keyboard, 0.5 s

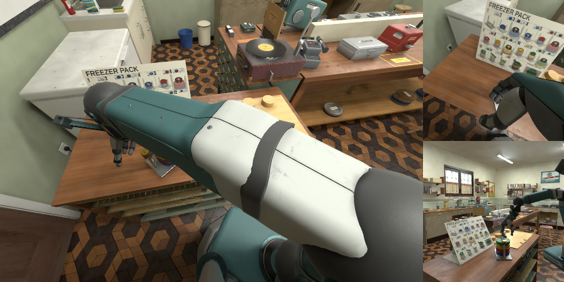R -267 398 215, -32 85 -42, -10 41 90, 41, tips 15 16 124, 21 72 125, 4 73 125. Base. Head 30 56. Camera 1421, 0 83 56, 100 0 0

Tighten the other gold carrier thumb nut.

> d23 f13 w17 i24 q41 l5 x2 thumb 0 2 0 index 0 3 0 middle 0 1 0
